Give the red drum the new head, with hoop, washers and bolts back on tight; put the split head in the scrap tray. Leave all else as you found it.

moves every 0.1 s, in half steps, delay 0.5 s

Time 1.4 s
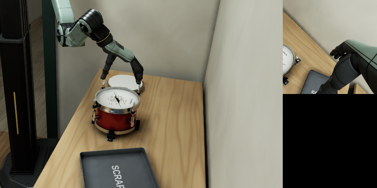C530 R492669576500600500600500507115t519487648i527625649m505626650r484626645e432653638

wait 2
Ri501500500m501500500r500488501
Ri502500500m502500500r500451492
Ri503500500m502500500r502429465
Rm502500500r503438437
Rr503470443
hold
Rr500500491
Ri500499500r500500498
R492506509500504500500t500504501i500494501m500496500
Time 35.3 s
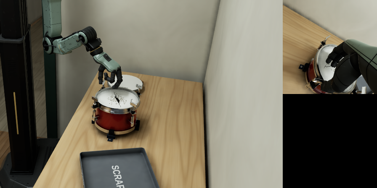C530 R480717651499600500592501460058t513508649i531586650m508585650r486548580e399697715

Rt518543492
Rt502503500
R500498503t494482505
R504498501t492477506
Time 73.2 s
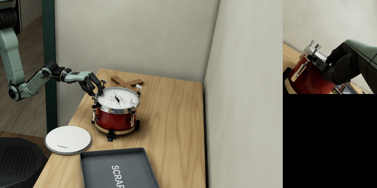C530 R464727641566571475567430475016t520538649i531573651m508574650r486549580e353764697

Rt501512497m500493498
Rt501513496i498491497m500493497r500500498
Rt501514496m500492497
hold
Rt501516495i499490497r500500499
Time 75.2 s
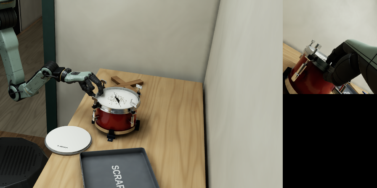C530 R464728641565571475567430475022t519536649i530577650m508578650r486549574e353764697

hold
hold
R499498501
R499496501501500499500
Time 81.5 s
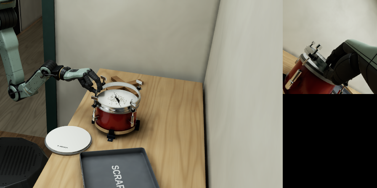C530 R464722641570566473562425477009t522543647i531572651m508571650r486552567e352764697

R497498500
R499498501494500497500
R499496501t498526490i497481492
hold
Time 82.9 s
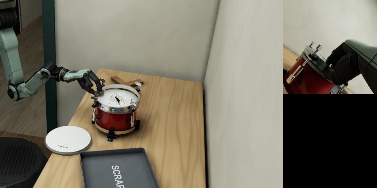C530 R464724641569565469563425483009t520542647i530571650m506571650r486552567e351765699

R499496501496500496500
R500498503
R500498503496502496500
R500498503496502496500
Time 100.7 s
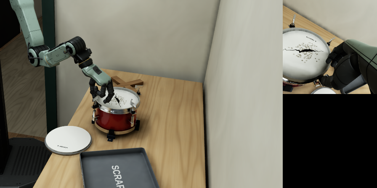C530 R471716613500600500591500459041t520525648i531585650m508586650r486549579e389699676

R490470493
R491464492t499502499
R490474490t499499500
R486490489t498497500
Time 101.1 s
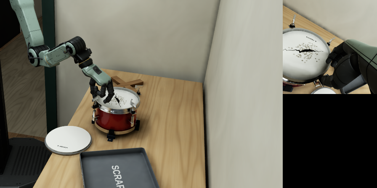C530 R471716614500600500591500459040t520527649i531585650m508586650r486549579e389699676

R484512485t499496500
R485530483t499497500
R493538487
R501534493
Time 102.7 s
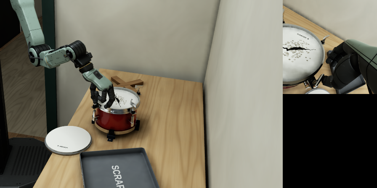C530 R473717604500600500591500459040t520526649i531585650m508586650r486549579e391695670

hold
R490500502
R483500503
R493500510
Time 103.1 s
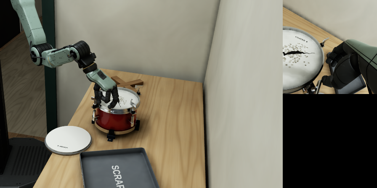C530 R477717604500600500591500459040t520527649i531585650m508586650r486549579e394693669

R509500517
R516500529
R511500541
R490498543
R468498533
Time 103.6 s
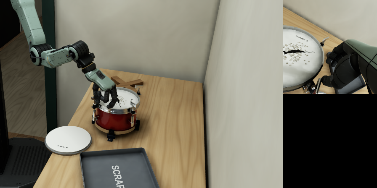C530 R475717604500600500591500459040t520527649i531585650m508586650r486549579e392694670

R456500514
R453500491
R465498470
R483500457
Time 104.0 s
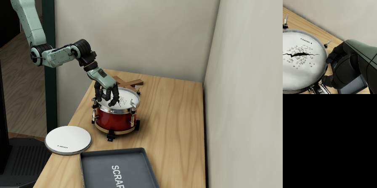C530 R477717610500600500591500459039t520527649i531585650m508586650r486549579e393696673

R506500453
R526498461
R541498481
R548498502
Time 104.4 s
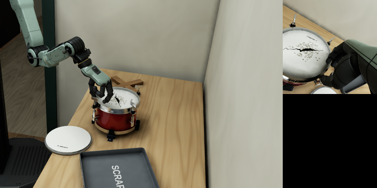C530 R469717613500600500591499459039t520527649i531585650m508586650r486549579e387700677

R539498523
R525498540
R502498547
R480498544
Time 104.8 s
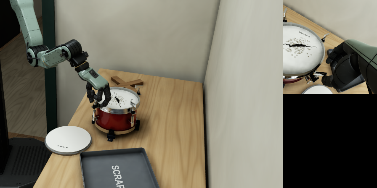C530 R469717604500600501591500459039t520527649i531585650m508586650r486549579e389696671

R462500528
R454500508
R457500484
R468500464
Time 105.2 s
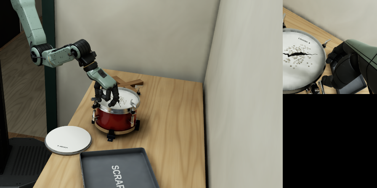C530 R477716608500600500591500459039t520527649i531585650m508586650r486549579e393695672

R490500455
R513498454
R532498467
R541496484
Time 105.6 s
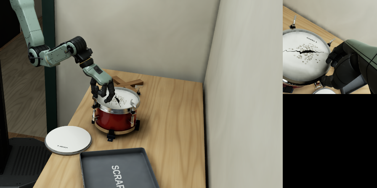C530 R470716614500600500591499459039t520527649i531585650m508586650r486549579e388699677

R530476495
R511454500
R501464501
R500486500
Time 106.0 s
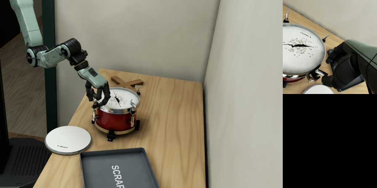C530 R468716605500600500591500459039t520527649i531585650m508586650r486549579e388697672

hold
hold
R518500498
R538500498
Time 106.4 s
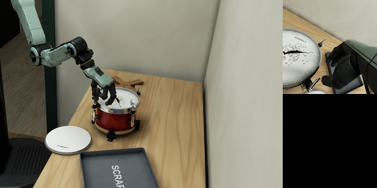C530 R474711603500600500591500459039t520527649i531585650m508586650r486549579e393693668

R558500494
R571500493
R580498491
R586498491
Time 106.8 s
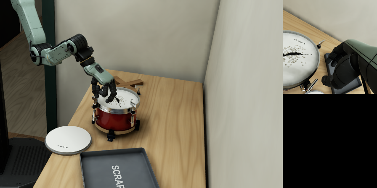C530 R474709603500600500591500459039t520527649i531585650m508586650r486549579e394692667

R589498491
R586500491
R568510496
R547522500
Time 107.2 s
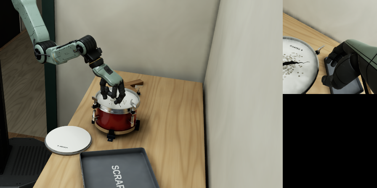C530 R486709602500600500591501459039t520527649i531585650m508586650r486549579e401687665

R523530502
R509530505
R507520513
R509506520
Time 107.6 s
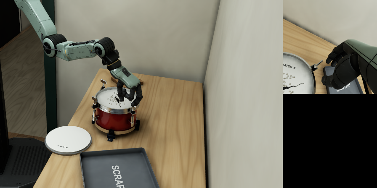C530 R504709600499600501591501459039t520527649i531585650m508586650r486549579e413675661

R512500522
R513500524
R515498525t503500500
R515500522t505501500
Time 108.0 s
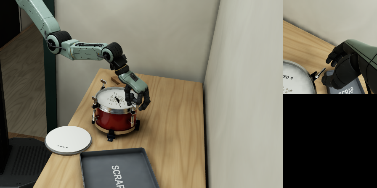C530 R511715600500600500591501459039t520527649i531585650m508586650r486549579e416672661

Rt506502500
R504500504500500500500t505503500
Rt504504500
Rt503505500
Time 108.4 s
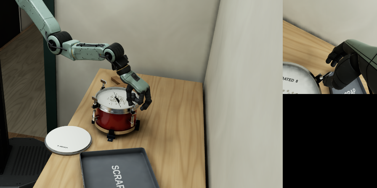C530 R513716604500600500591500459041t516526649i531585650m508586650r486549579e417674664

R501498501
R501498501
Rt501504499
Rt500504499
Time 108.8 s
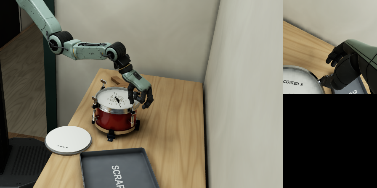C530 R515716607500600500591500460043t520524649i531585650m508586650r486549579e418674665

Rt500504499
R500498500
R496490496t499504499
R491482492
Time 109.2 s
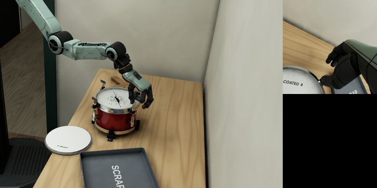C530 R515716607500600500591500460041t521526649i531585650m508586650r486549579e418674665

R491472492
R491466492t499502500
R490474490t499498501
R488492489t499497501
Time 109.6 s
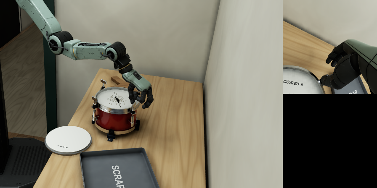C530 R515716607500600500591500460040t521526649i531585650m508586650r486549579e418674665

R487516485
R488532480
R494538486t500499500
R504532493
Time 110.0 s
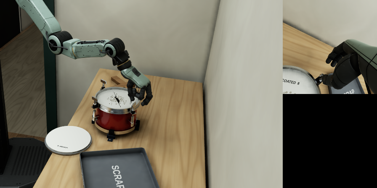C530 R513710605500600500591500459037t520530648i531585650m508586650r486549579e417673664

R513518495
R518504493
R524500490
R528500488
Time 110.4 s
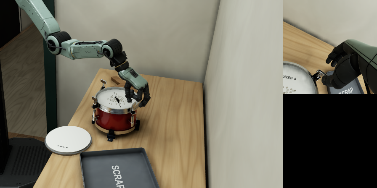C530 R511712602500600500591500460039t519527649i531585650m508586650r486549579e416674662

R529500489t501505499
R531500494t501507499
R531500499t502508499
R526498502t501503500
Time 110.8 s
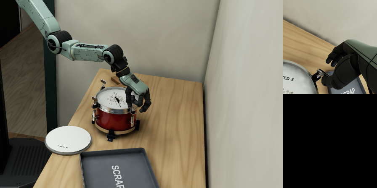C530 R513717600500600500591500460042t519524649i531585650m508586650r486549579e417671661

R513498501t500499500
hold
hold
hold
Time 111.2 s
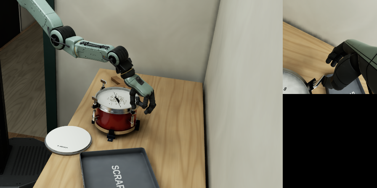C530 R519717598500600500591500460041t519525649i531585650m508586650r486549579e422664659

R493500502
R486498503
R493500510
R506500520
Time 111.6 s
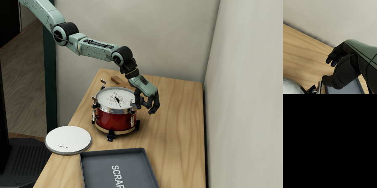C530 R522717598500600500591500460039t519527648i531585650m508586650r486549579e424660658

R509500534
R501500542
R481500537
R464498523
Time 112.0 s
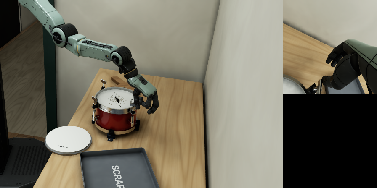C530 R521717598500600500591500459040t519527648i531585650m508586650r486549579e423662659

R455498504
R457498484
R471500467
R488500455
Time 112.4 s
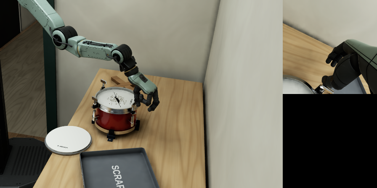C530 R521717605500600500591500460040t519527648i531585650m508586650r486549579e422667663

R512498456
R529498464
R541498484
R545498505
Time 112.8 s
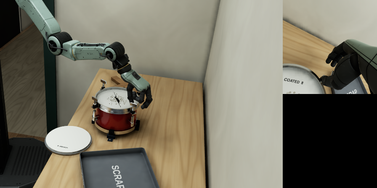C530 R513716606500600500591499459040t519527648i531585650m508586650r486549579e416676665

R539498526
R524498539
R502498547
R484498543
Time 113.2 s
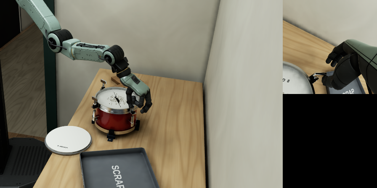C530 R514716597500600500591500460040t519526648i531586650m508586650r486549579e419668659

R465500528
R456496514
R472474503
R492456500
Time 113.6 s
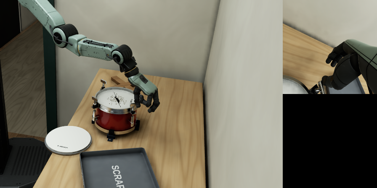C530 R522716602500600500591500459040t519526648i531585650m508586650r486549579e424663661

R499466499
hold
hold
hold
